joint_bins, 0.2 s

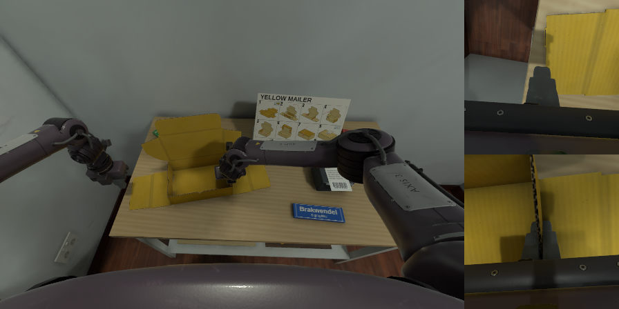R joints 69 11 -108 75 -47 -34 138, 524 18 18, 40 7 -91, 16 -99 0, 2. L joints 60 64 -81 79 -72 -6 107, 451 417 63, -4 -5 -100, 9 -100 5, 0. Torso joints 797. Base. Head 0 54. Camera 125 4 718, 58 0 -81, 0 -100 0

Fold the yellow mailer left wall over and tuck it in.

128 128 128 128 128 128 128 0 120 121 125 112 140 129 118 0 128 128 128 128 128 128
